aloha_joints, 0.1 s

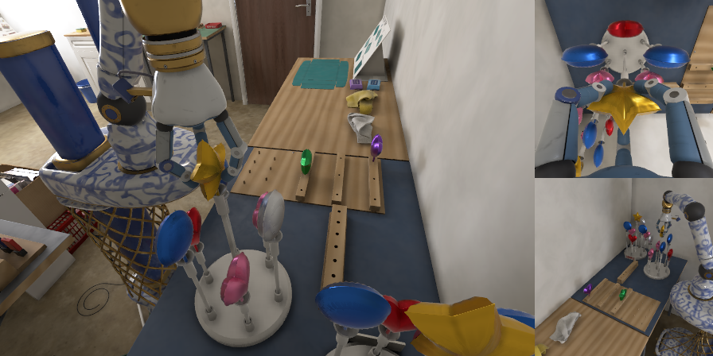R joints -7 24 -59 86 20 81 -110, 425 -262 365, 0 -1 -100, 52 85 -1, 36, tips 0 -26 147, 21 12 147, -25 14 146. Torso joints 574. Base. Camera 601 -533 600, -23 73 -64, 97 24 -7
[-0.131, 0.412, -1.026, 1.502, 0.349, 1.417, -1.928, 0.26, 0.000, -0.026, 0.147, 0.021, 0.012, 0.147, -0.025, 0.014, 0.146, 0.574, 0.000, 0.000, 0.000]

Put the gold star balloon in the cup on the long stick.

[-0.121, 0.417, -1.021, 1.498, 0.357, 1.423, -1.934, 0.23, 0.000, -0.026, 0.147, 0.019, 0.012, 0.146, -0.023, 0.013, 0.146, 0.574, 0.000, 0.000, 0.000]
